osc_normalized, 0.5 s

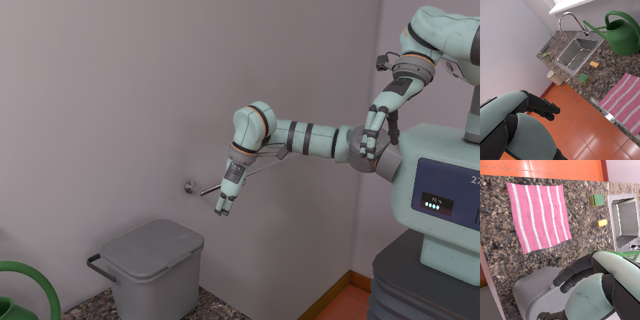R 399 -376 1241, -30 -48 -82, 86 25 -45, 36, tips 13 16 104, 18 64 105, 4 66 105. L 339 -65 1437, 0 0 -100, -100 0 0, 81, tips 13 10 103, 18 -89 104, 3 -89 105. Camera 936 212 1635, -65 -67 -34, -72 70 0

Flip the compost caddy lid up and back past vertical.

[0.221, 0.057, -0.321, -0.376, 0.337, 0.307, -0.04, 0.000, 0.000, 0.000, 0.000, 0.000, 0.000, 0.000, 0.000, 0.000, -0.003, 0.002, 0.002, 0.000, 0.000, 0.000, -1.00, 0.000, 0.000, 0.000, 0.000, 0.000, 0.000, 0.000, 0.000, 0.000]
